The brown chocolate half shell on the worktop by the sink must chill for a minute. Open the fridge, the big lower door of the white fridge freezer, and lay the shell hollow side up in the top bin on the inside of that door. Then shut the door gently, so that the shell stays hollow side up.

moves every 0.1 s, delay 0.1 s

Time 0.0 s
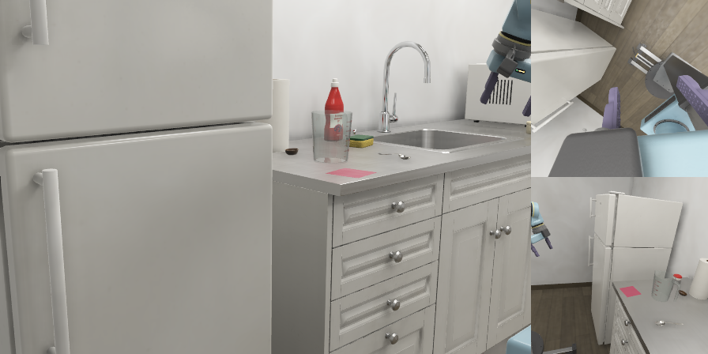C512 R606522534477592531596527491072e624448441

hold
B500495497
B500483489
B500468480
B500456472
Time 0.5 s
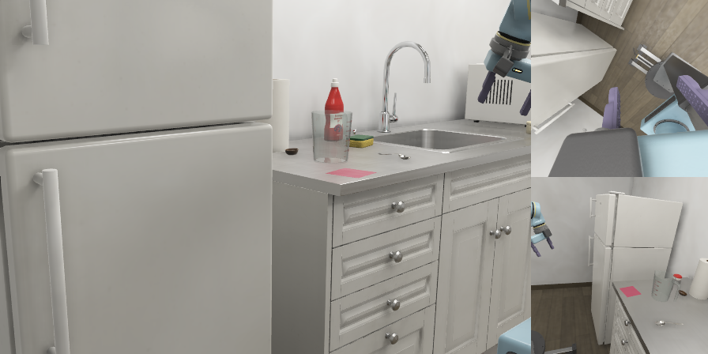C512 R605522538477592532596527489072e622448443

B501450468
B502450468
B503456472
B503468479
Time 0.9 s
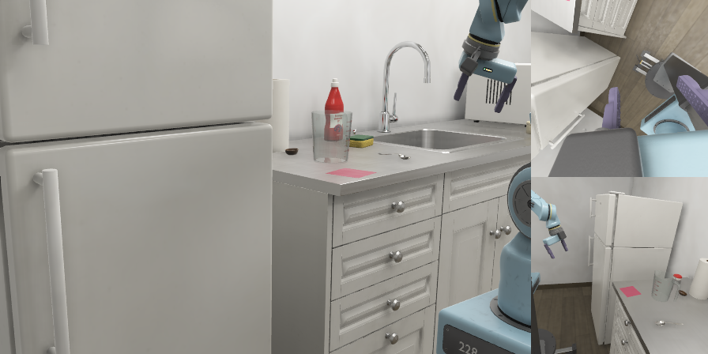C512 R599522557481592534594527480072e608448460

B502483488
hold
hold
hold
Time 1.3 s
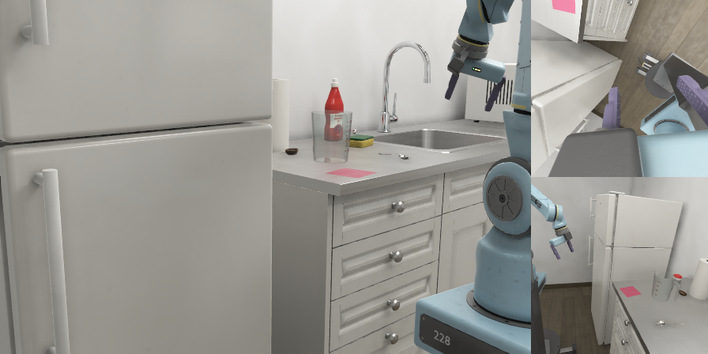C512 R598522562482592535594527477072e602448468

hold
hold
hold
R488501494500497500474
R474502488501495499500
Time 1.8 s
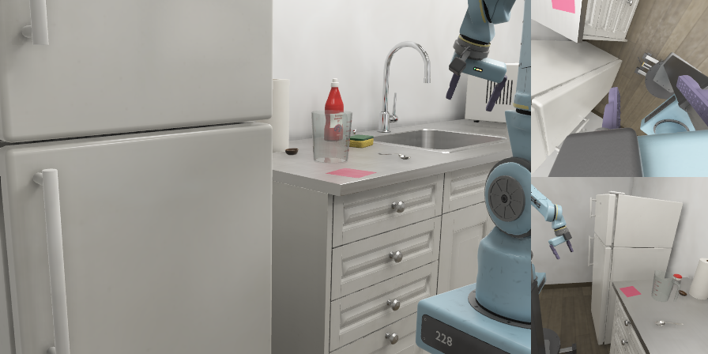C512 R598522562482592535594527478072e602448467

R461503482502492499500
R454504479501490499500
R450505477501490498500
R449504477502490498500
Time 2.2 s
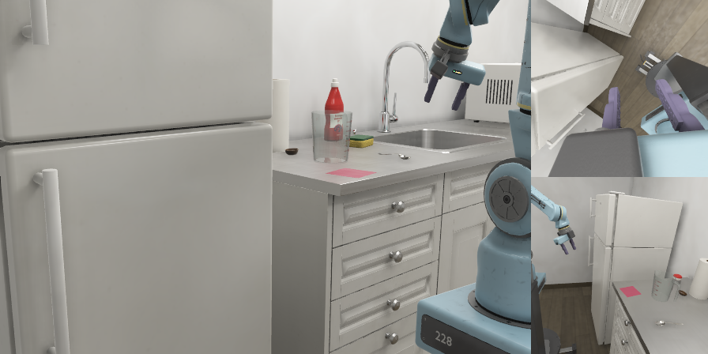C512 R583523555479592534596526489046e604448462

R449504476502489499500
R449505476501489499500
R450504476502490499500
R451504476502490499500
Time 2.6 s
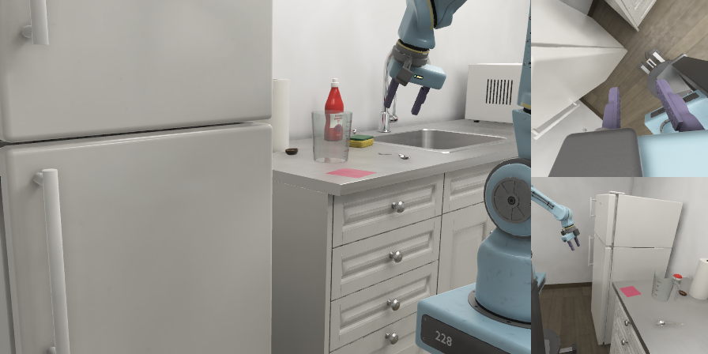C512 R560525545476591533597524505046e604448460

R452504475502489499500
R451505475502489499500
R451505474502489499500
R451505473502489499500
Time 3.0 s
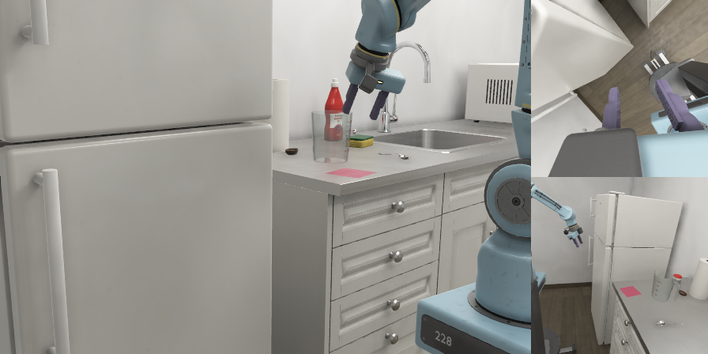C512 R538527535473591532595521521046e600448461

R452504472502489500500
R452504472502489500500
R452504471502490499500
R453504471503490499500
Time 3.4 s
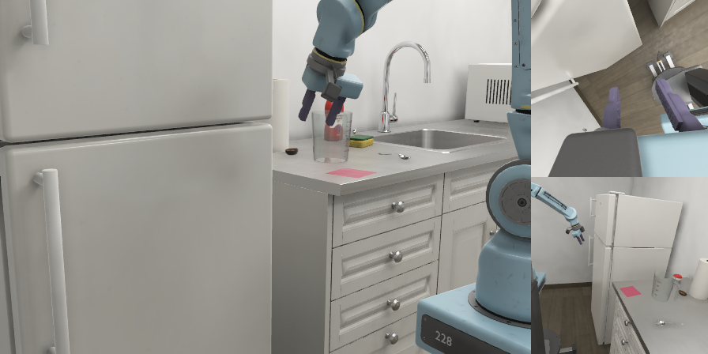C512 R516529523469590530591519537046e593448466

R454504471503489500500
R454505470503489500500
R454505469503489499500e472506511
R455504468503489499500
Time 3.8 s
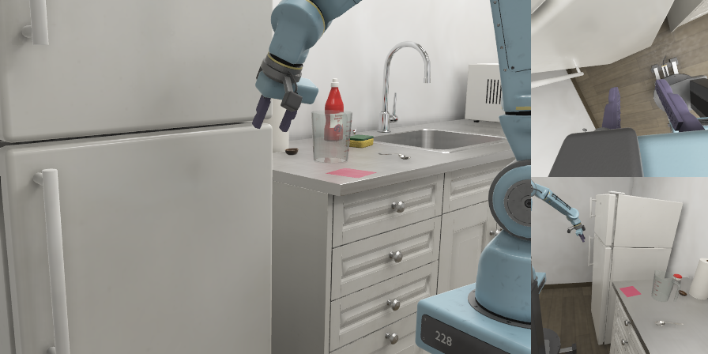C512 R495531510465589529584516552046e582450470

R456504469503490500500
R456504467503489500500
R456504467503489500500
R456504467503490500500
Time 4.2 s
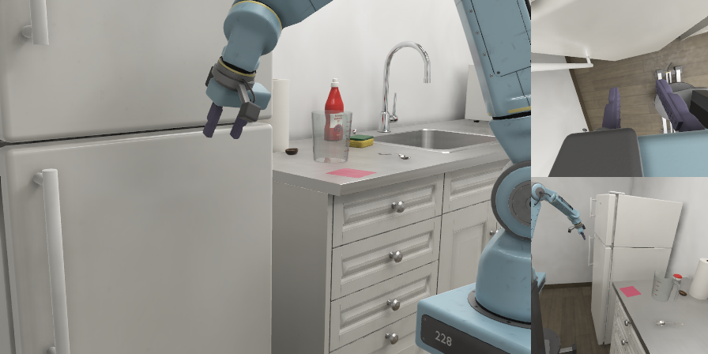C512 R475533496462588527574511566046e568454473

R457505465503490499500
R458505465504489500500e465517498
R457504465504489500500
R458504466503490500500
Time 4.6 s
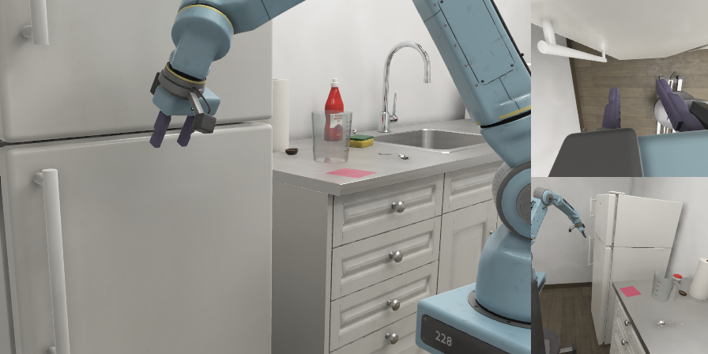C512 R455535480459587526563507578046e552460472

R458504465503490500500
R461504468504491500500
R469503475503492500500
R478503481502494500500
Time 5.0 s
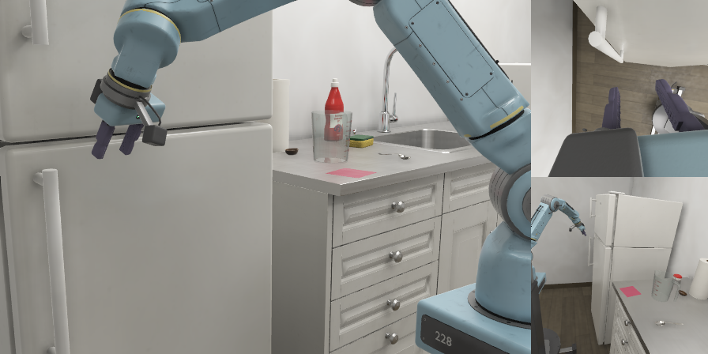C512 R437537466456586525550501586046e537470468

R489501492
R496500497
hold
hold
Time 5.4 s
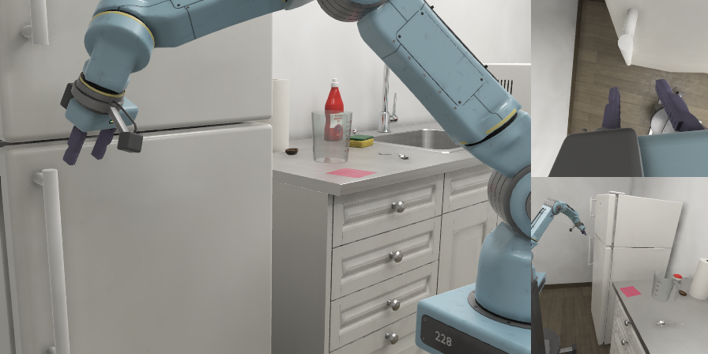C512 R430538460455586524546499589046e532474466

R494500504500504501494
R487501509500508501500
R480502512500512500500
R477501515500514500500
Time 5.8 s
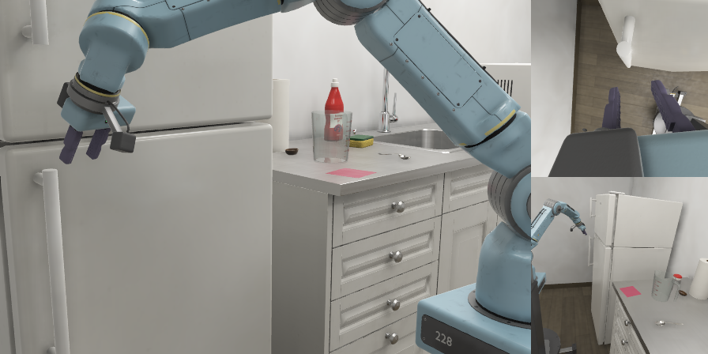C512 R428538462455585526551500586040e529477465

R476502516500515500500
R476502517501515501500
R479505515501513501500
R482508514500510501494
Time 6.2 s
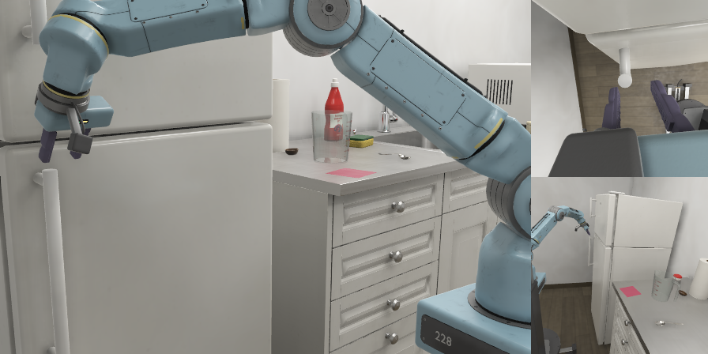C512 R418538469462585536569500573040e518489462

R487513512500505500500
R491517511500502500500
R494518510
R495516509500500500466
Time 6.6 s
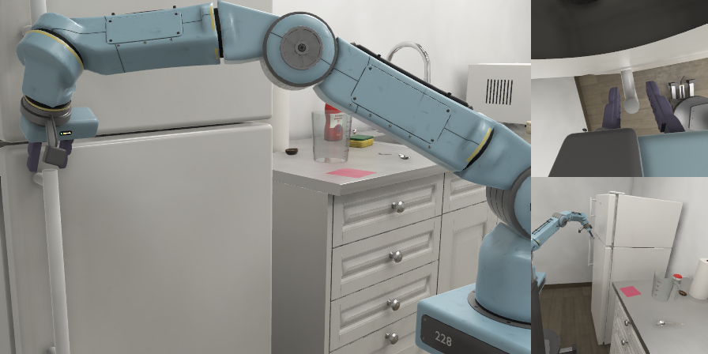C512 R412543474465585540575500566034e511500461

R498509506
R501503504
hold
hold
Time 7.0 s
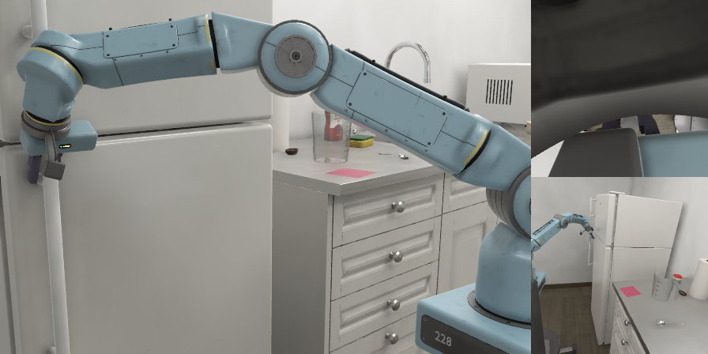C512 R411548477465585540575500566017e510502463

R507500497500499500500e507488504
R512500492500497500500e512480504
R517500488500496499500
R523500483500495498500
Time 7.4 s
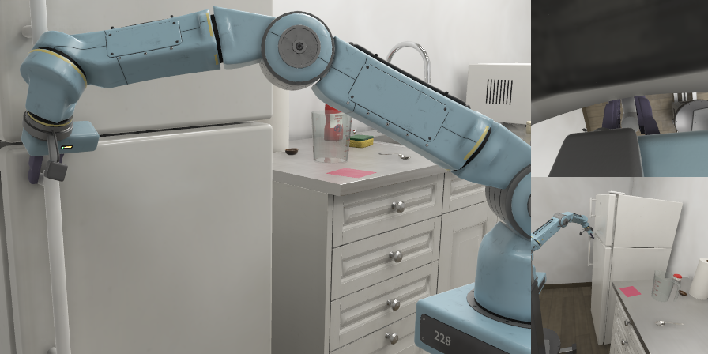C512 R411548476463584540574501567017e512498464

R530500477500493497500
R534499475500492498500
R538499473500490499500
R543499471500489499500
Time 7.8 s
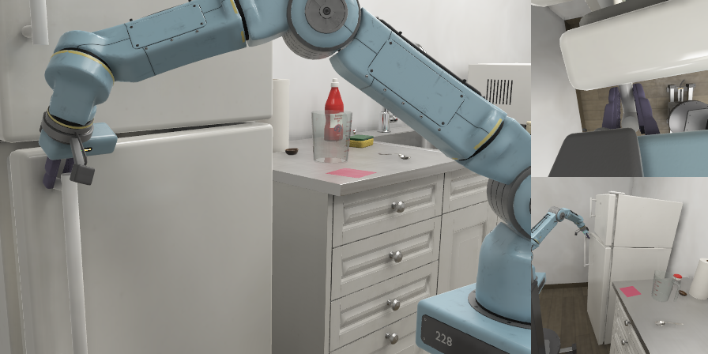C512 R421548467460584536567501574017e521486462

R548499471500488499500e535465499
R548499473500488500500e536468499
R549499476501488500500e536471497
R550499477501488499500
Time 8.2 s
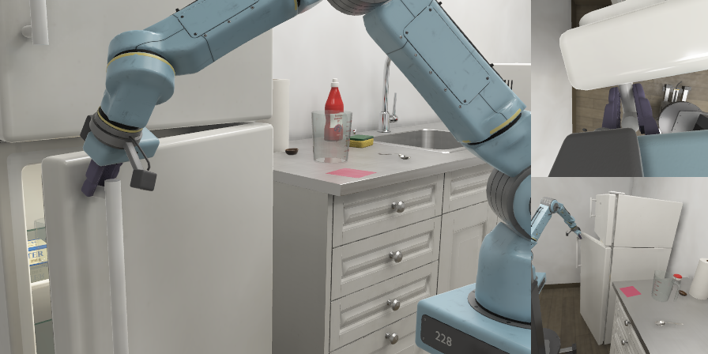C512 R440548455454584528553501585017e536471461

R551499480501488499500
R550499482501489500500
R552499485501489500500
R552499487500488500500
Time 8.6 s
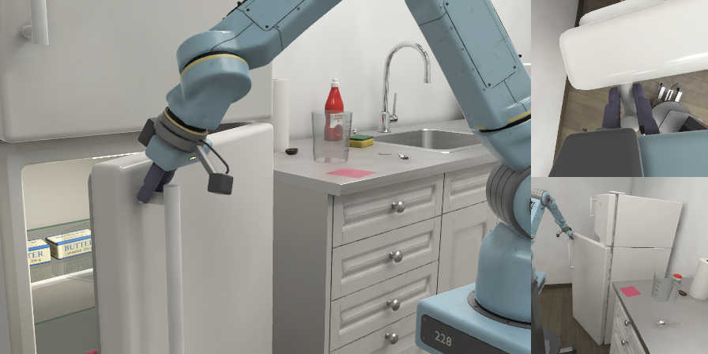C512 R462548446450584519537501593017e552460460

R552499489500489500500
R552499491501489500500
R551499494501489500500
R548499496501490499500
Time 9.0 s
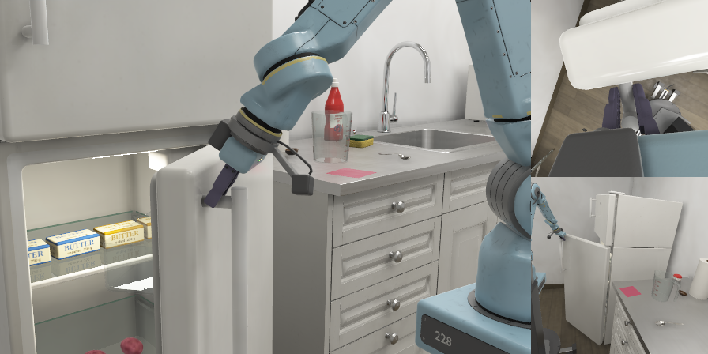C512 R484548441447584509519501598017e570452459

R538499498501492499500
R526499499501495500515
R513499499
hold
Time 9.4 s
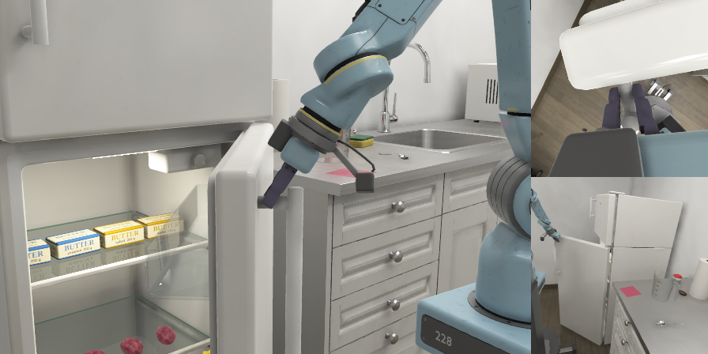C512 R501548440447585502506501600019e585449459

R500500500500500500500
hold
R500500500
hold
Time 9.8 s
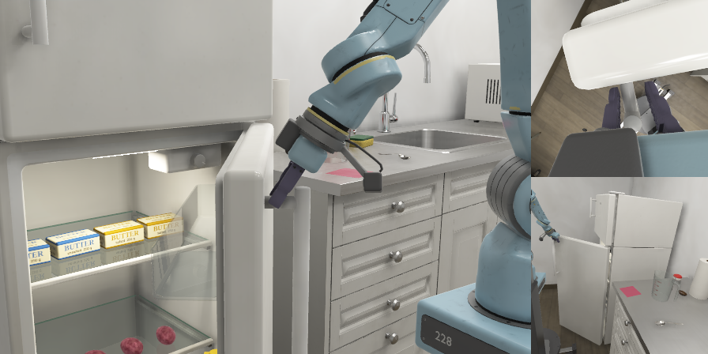C512 R503548440446584502505500600032e587449459

hold
hold
R502488499500500500514
R504474497500500500524
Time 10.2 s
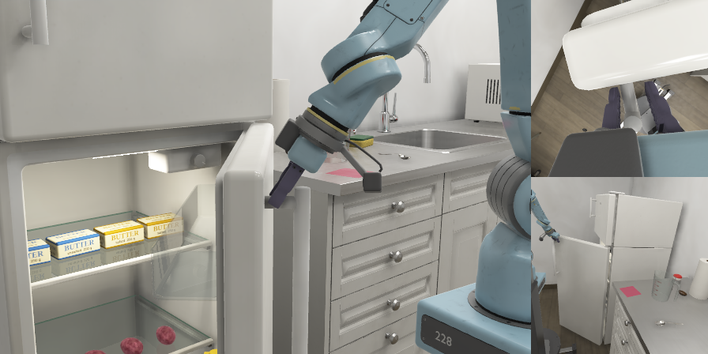C512 R502547440447585503505500600032e586449459

R506463497
R505459498
R504463499
R503473499
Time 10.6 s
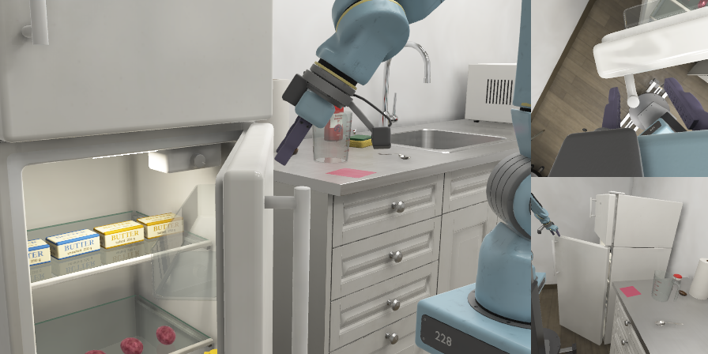C512 R505531439446584502506501600056e599448458

R501487500
hold
hold
hold
B500500499
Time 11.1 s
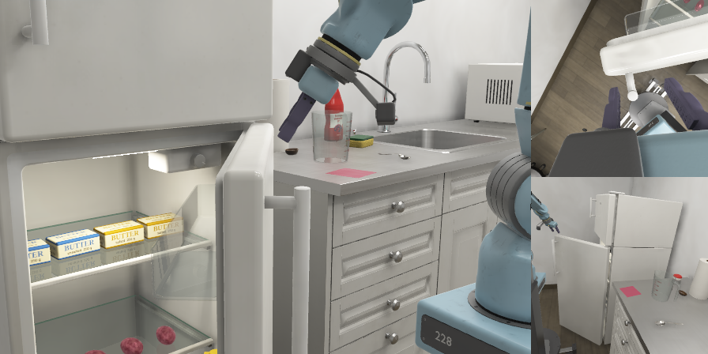C512 R505526439447585502505501600056e604448458

B500500494
B500499488
B500498481
B500497475
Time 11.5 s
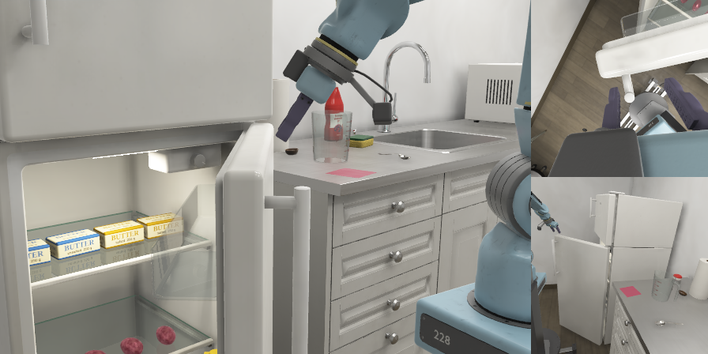C512 R505526442447585504508501600056e604448459

B501496468
B501495462
B501494457
B502494452
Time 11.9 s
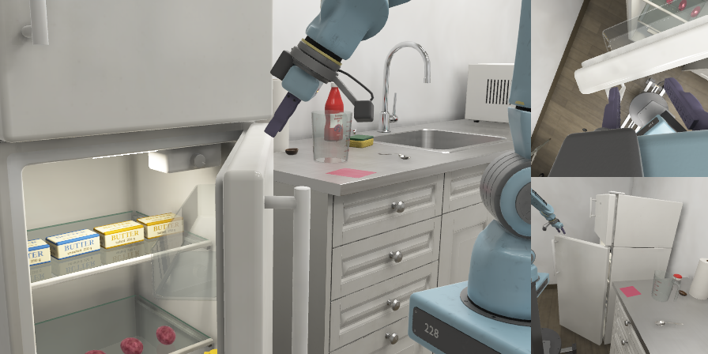C512 R501526455447585509518501598056e602448461

R499500499 B502493446
B502492441
B503492437
B504491433
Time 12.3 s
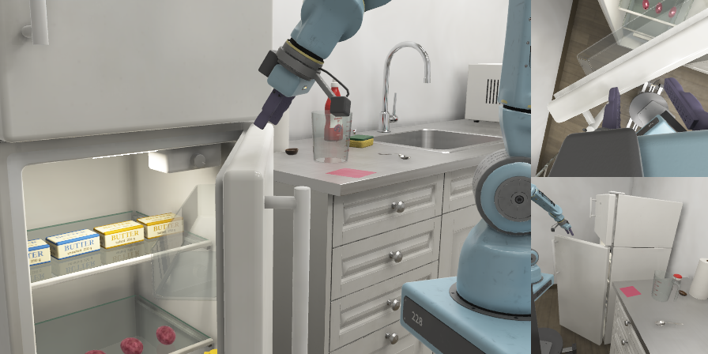C512 R498526476450585518535501594056e598448465

B505490428
B506490425
B507490424
B507490421
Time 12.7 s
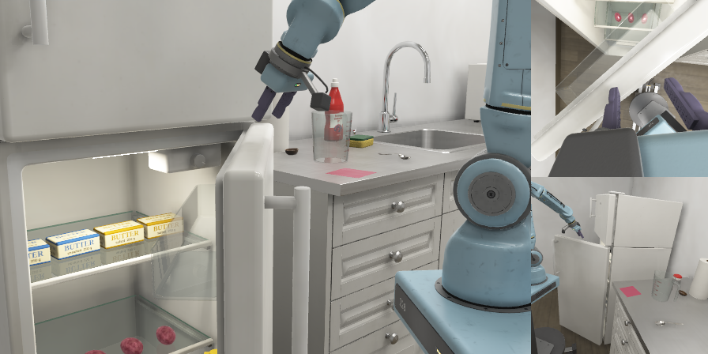C512 R497526504455585529554501584056e593448471

B508490420
B510490418
B510490416
B511491416
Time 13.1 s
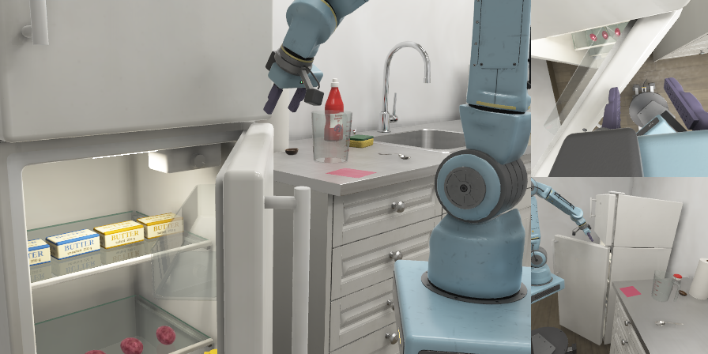C512 R503526535463585539573501568056e588448479

B511492415
B511492416
B512494419
B512495420
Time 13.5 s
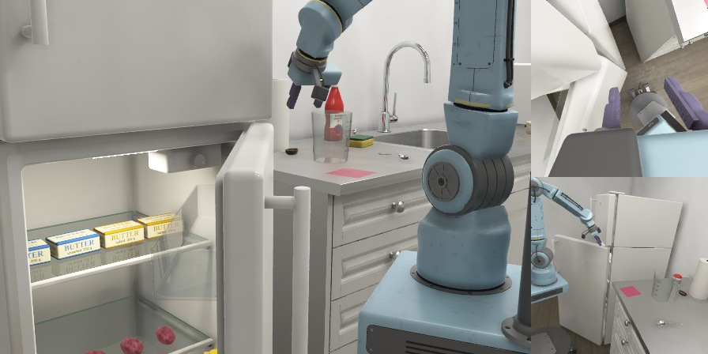C512 R517526563474585547588501547056e584448487

B512495422
B511496425
B510497429
B510499431
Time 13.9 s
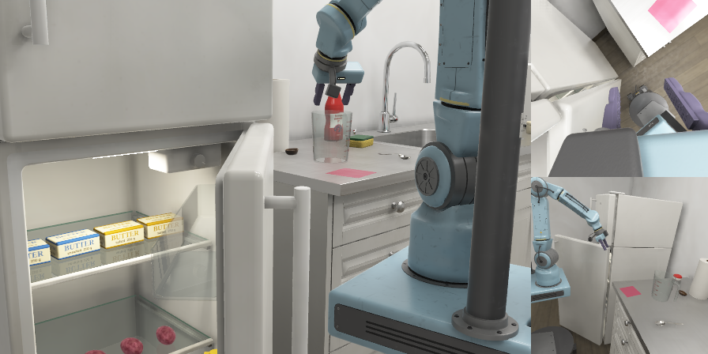C512 R533526584486585552597501525056e581448495

B509499436
B508499440
B508500445
B507500450
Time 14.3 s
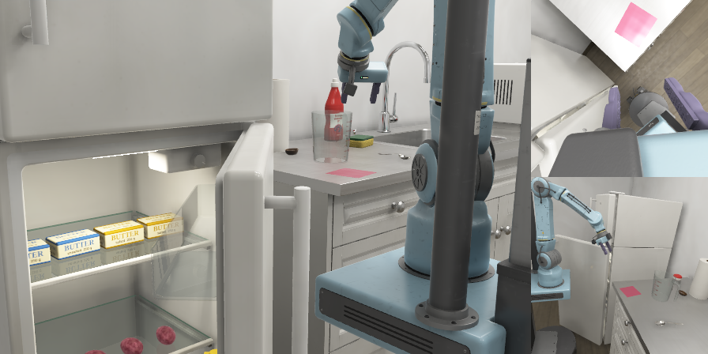C512 R550526597496585553600501505056e580448500

B506500456
B504500462
B504501466
B503501473
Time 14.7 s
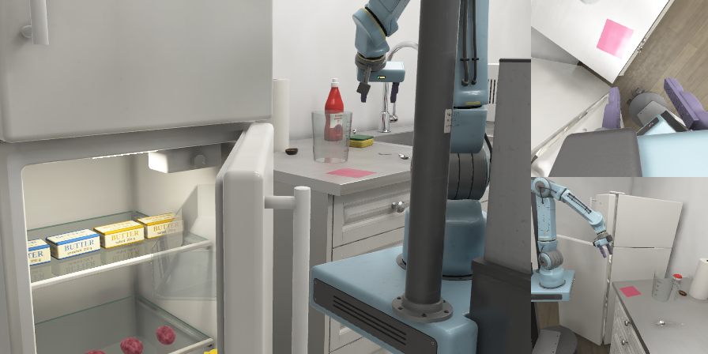C512 R562526603503585553600501492056e579448504

B502500480
B501500486
B500500492
hold
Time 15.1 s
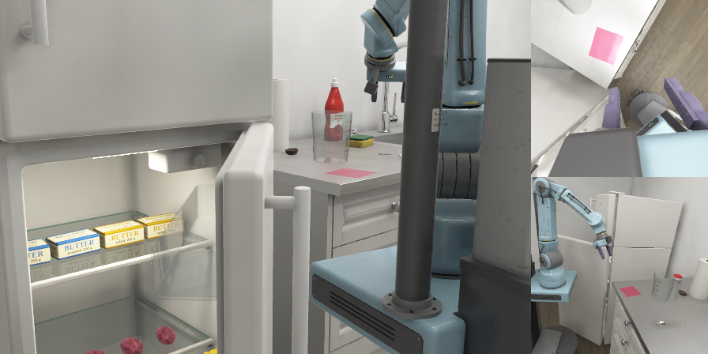C512 R567526605507585553599501487056e579448505

hold
hold
hold
hold
R492500509499498502500
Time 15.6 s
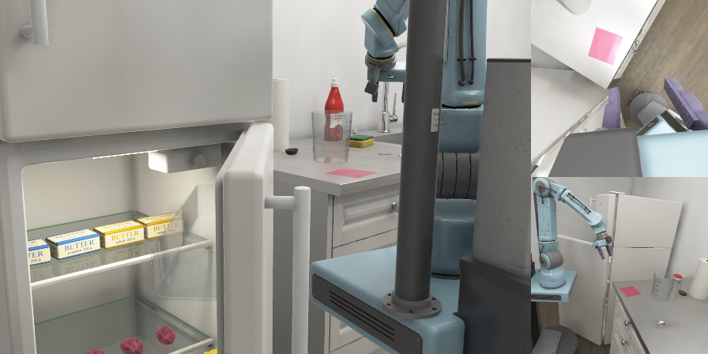C512 R568526605507585553599501486056e579448505

R482500520498496505500
R474501530498494507500
R468500535498492508500
R465500538497492508500
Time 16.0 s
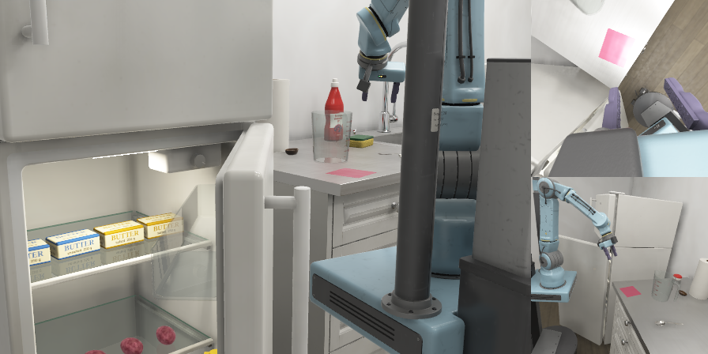C512 R561526613499586551599507492056e580448515

R464501540498493507500
R465501540499495506500
R466501539500496503500
R466502540502497501500
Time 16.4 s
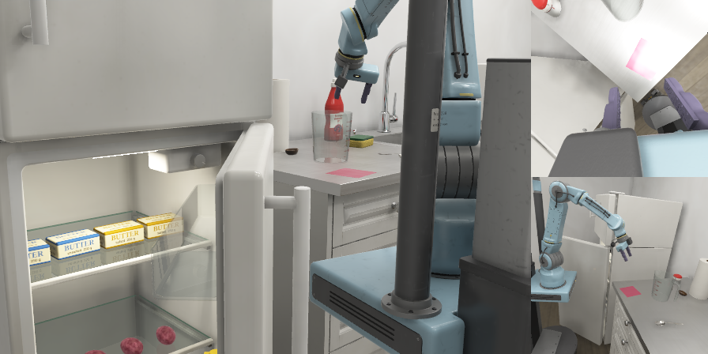C512 R546526630485587548599516502056e579451535

R467503541503498499500
R469503540503499498500
R469504540503500497500
R468504542503500497500
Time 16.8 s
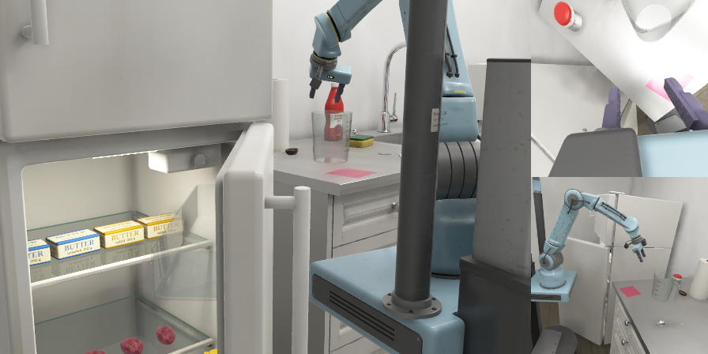C512 R531527648484585550599515506056e573458553

R468505542503500497500
R472508542504500497500
R475512543504500497500
R480517545503501497500
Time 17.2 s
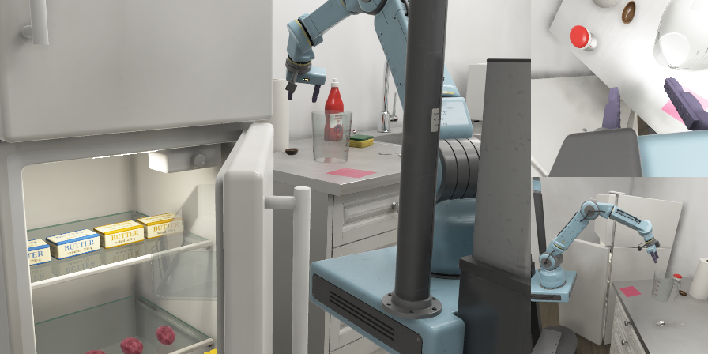C512 R518530667489584553599509506056e562470569

R486521545503501496500
R489525544503500496500
R492525539502500497500
R495521531502500498500
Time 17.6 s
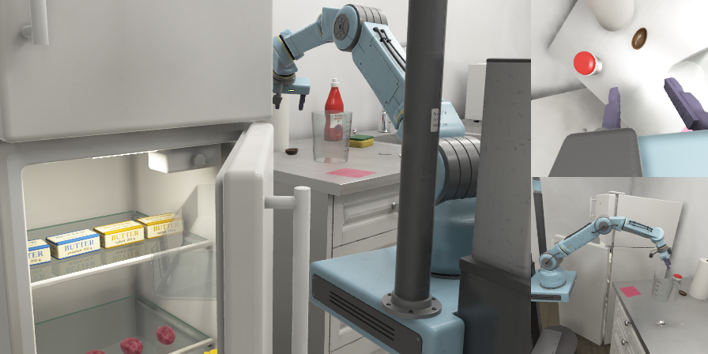C512 R510539686494582557600503506056e551489585

R497514523502500499500
R500506512
R500502504
hold
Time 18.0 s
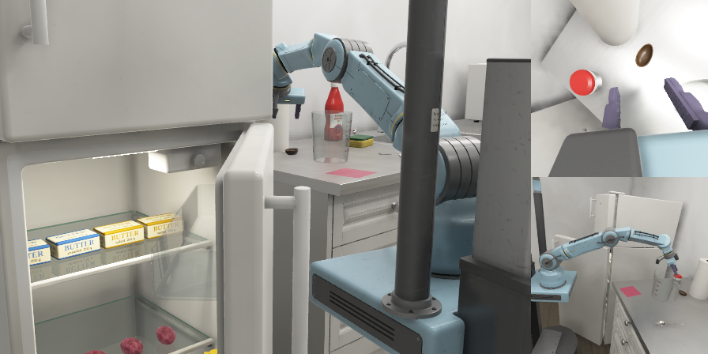C512 R508546696496581558600500507056e547504593

hold
R501509506502499500500
R502519513503498500500
R502528519504497501500
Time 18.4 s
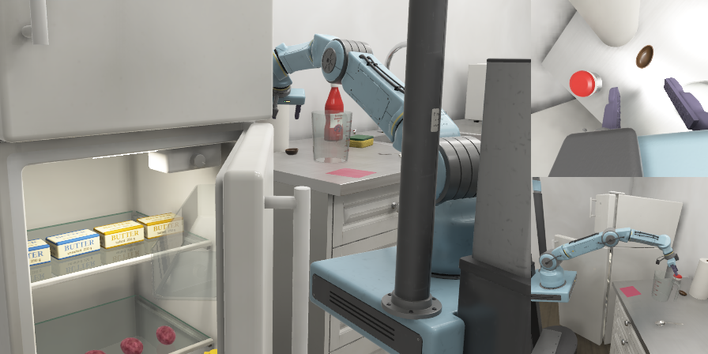C512 R508547697495580560600500507056e547505594

R502529520505496501500
R504526517504497501500
R505521514502498500500
R507519512501499500500
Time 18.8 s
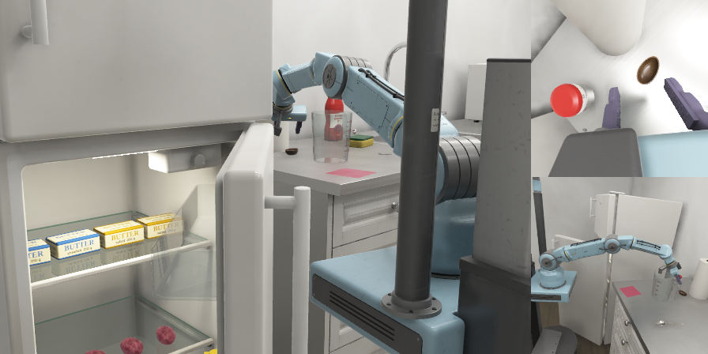C512 R509559705492577564599501512056e549514599

R508518511
R508517510
R507516509
R506514507
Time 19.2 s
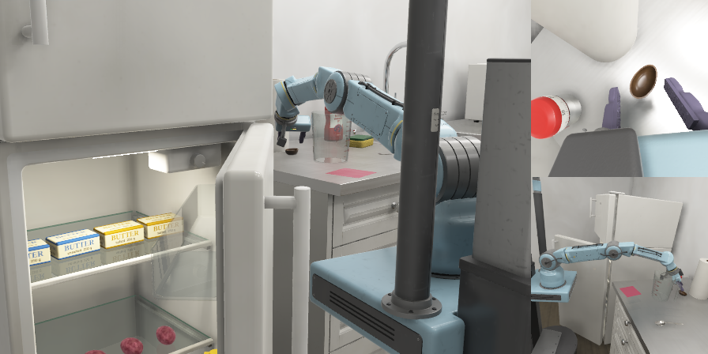C512 R512567710491576564599500514056e550524602

R504511504
R502509502
R501509502
R501506501
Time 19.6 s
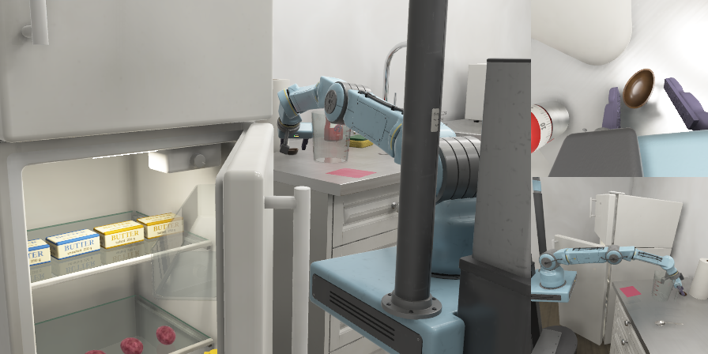C512 R514572712491576564599500514056e550529604

hold
R500499500
hold
hold
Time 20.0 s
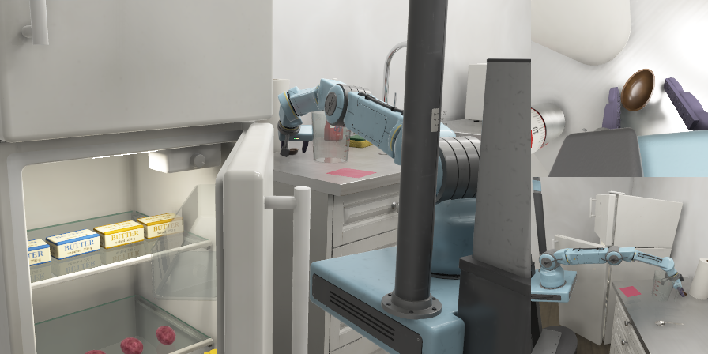C512 R515574712491576564599500513056e551530604

R499502501501500500500
R499504503501500500488
R500503502
hold
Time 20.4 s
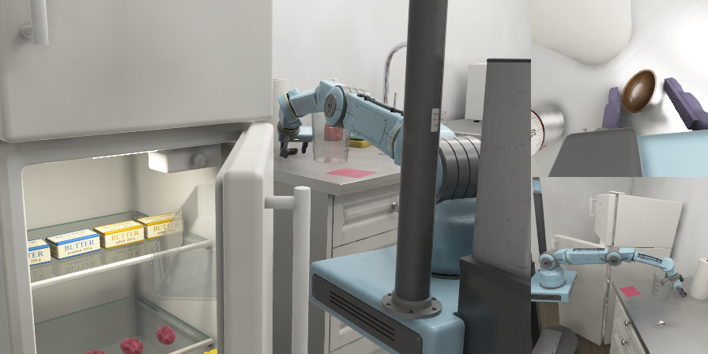C512 R514575713491576565599500514054e550532604

hold
hold
hold
hold
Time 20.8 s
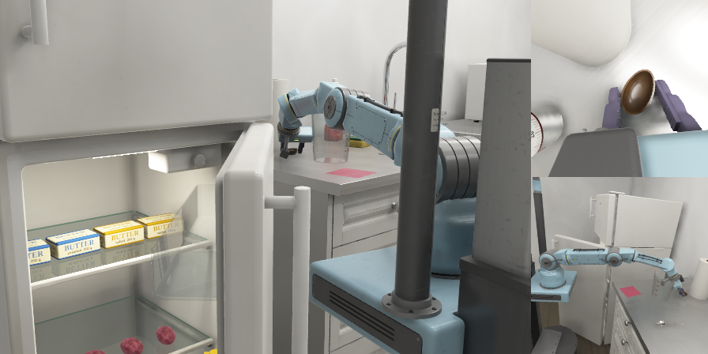C512 R514575713491576565599500514044e550532604

R500501500500500500496
hold
R500500500
hold
hold
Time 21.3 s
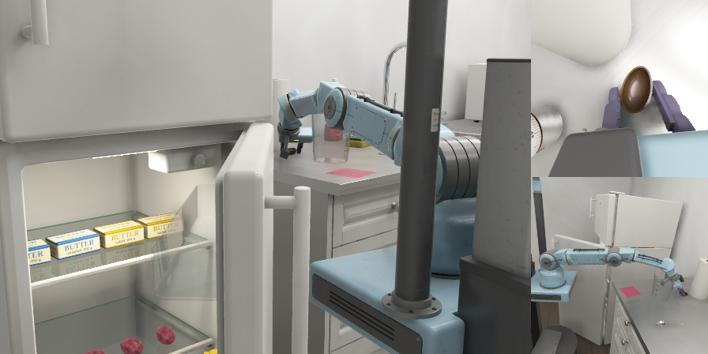C512 R514575713491576565599500514040e550532604

hold
hold
R500500500500500500497
hold
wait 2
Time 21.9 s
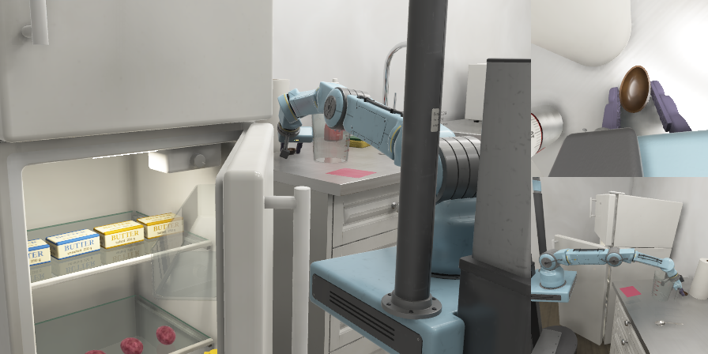C512 R514575713491576565599500514038e550532604

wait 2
R500500500500500500503
hold
R500500500500500500495
hold
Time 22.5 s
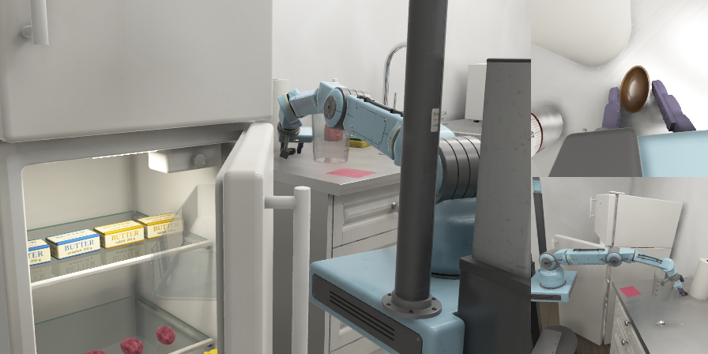C512 R514575713491576565599500514041e550532604

hold
hold
hold
hold
R493499492
